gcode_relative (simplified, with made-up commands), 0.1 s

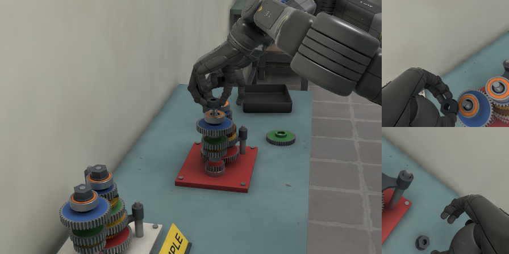R 535 -154 931, 0 0 -100, 100 0 0, 56, tips 15 11 125, 24 82 125, 6 82 125, -10 40 66, -22 39 59. L 521 97 1030, 0 0 -100, -100 -3 0, 22, tips 15 -28 124, 23 -65 125, 6 -65 125, -10 -41 57, -22 -41 52. Base. Camera 326 1105 1435, 22 -88 -42, -97 -23 -2

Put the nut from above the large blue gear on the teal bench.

T1 G91 G1 X-1.5 Y12.9 Z18.3 A0.0 B0.0 C0.0 S55.5
T2 G91 G1 X0.1 Y19.1 Z-12.0 A0.0 B0.1 C-0.6 S7.6
